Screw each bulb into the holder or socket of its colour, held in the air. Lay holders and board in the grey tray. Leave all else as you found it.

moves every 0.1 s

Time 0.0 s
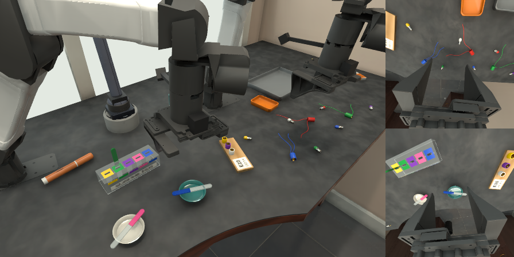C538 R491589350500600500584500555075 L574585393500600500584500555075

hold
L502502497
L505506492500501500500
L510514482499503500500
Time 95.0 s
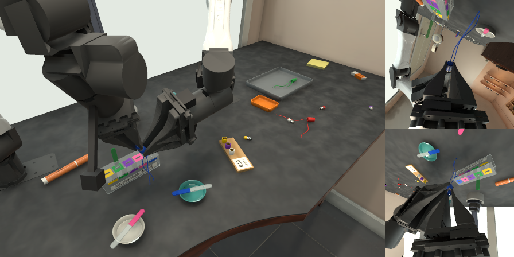C538 R476580337527584547407536489009 L473583339417515447556523420013

R499500499503511506500
R499500499509530517497
R499501499514547526500
R498501500517554530500
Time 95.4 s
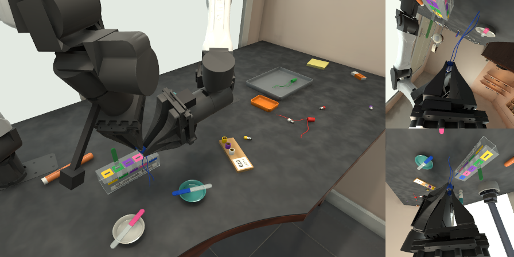C538 R476580337527584547406513531009 L473582338417515446556523420013

R498501499517557531500
R498501500517557532500
R498501500517556532500
R498501501518556531500
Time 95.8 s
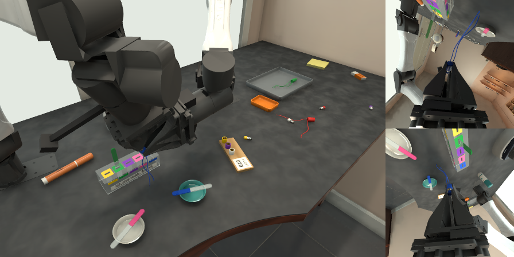C538 R476580337527585546455469584009 L473582338417515446556523420013

R498500501517556531500
R498500501518557532500
R498500501518557532500
R498500501518556531500
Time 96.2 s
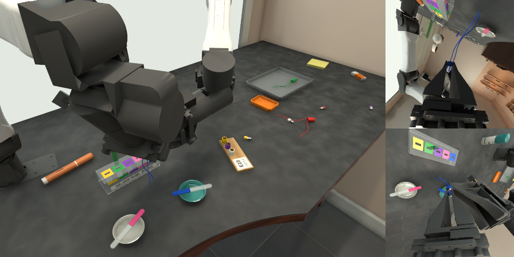C538 R475580337527585545536448577009 L473582338417515447556523420013

R498500501518556531500
R498500501518556531500
R499499501518556531500
R499499501518557531500
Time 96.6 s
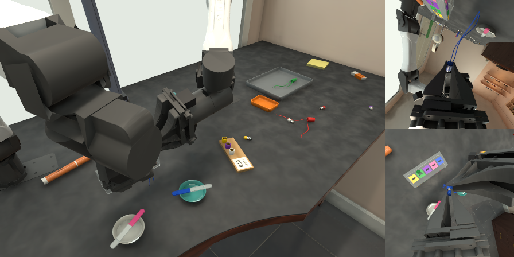C538 R475580337527585545591463516009 L473582339417515447556523420013

R499499500518557531500
R500499500518556530500
R500499500518556530500
R500499501518555530500
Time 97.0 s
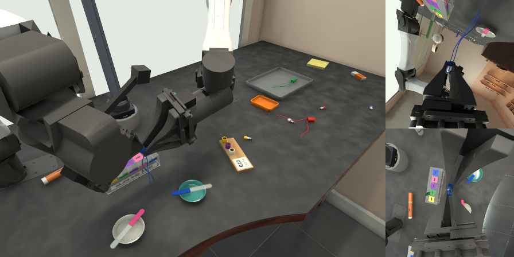C538 R475580337526585545583504444009 L473582339417515447556523420013

R500499501514545524500
R500499499508526514500
R500499500503510505500
hold
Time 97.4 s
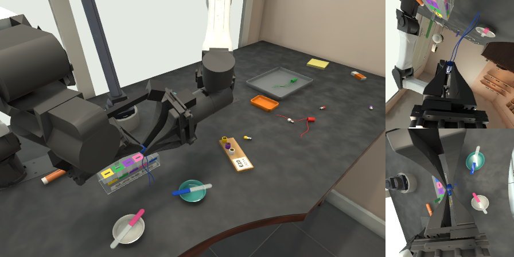C538 R475580337526585545559523423009 L473582338417515446556523420013

R500500500
hold
R500500500500500500514
hold
hold
